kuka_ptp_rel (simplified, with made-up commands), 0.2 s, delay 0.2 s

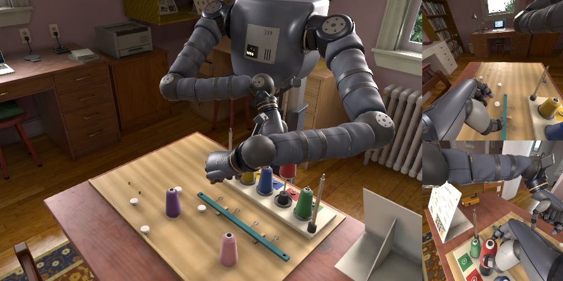R joints 57 -2 -92 112 21 -74 100, 303 238 218, -19 46 -87, 92 40 1, 20, tips 16 21 125, 16 68 125, 7 45 63, -10 43 56, -22 42 51. L joints 51 42 -54 84 106 -78 -30, 485 146 206, -46 -18 -87, -36 93 -1, 33, tips 15 -14 124, 15 -79 126, 7 -43 74, -10 -40 66, -21 -39 60. Torso joints 765. Base. Camera 1048 582 746, -65 -56 -52, -65 76 -1

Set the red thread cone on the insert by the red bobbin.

R: PTP_REL {A1 -2.07, A2 0.67, A3 -2.93, A4 -3.11, A5 -3.34, A6 3.99, A7 1.10}
R: GRIP(5.0)
